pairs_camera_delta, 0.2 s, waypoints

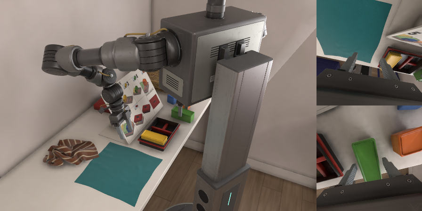R 146 32 1658, -2 84 54, 50 -46 73, 74. L -152 127 1348, 25 88 41, 42 -48 77, 66. Base. Camera 977, 2 -84 -54

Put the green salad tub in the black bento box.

R: position x=+0 y=+0 z=+0 rotation rx=+0.0 ry=-0.1 rz=+0.0 grip=-24 | L: position x=+0 y=+0 z=+0 | base forward=+0 left=+0 turn_left=+0.0
